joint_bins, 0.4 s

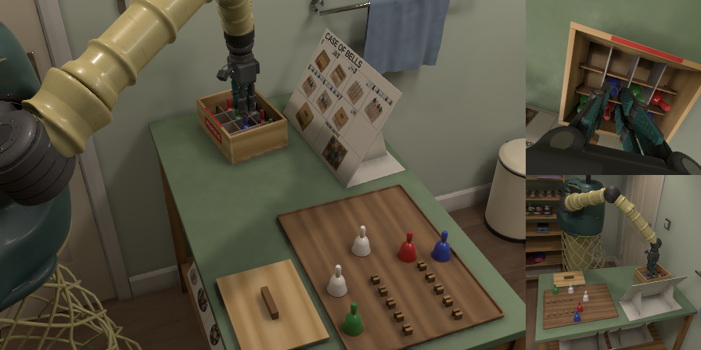R joints 114 -7 30 79 -37 -44 63, 809 105 133, 0 0 -100, 26 97 0, 20. Torso joints 737. Base. Camera -190 -1130 1125, 51 59 -62, 74 -67 -4

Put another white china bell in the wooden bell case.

144 150 121 159 122 139 123 53 128 128 128 128
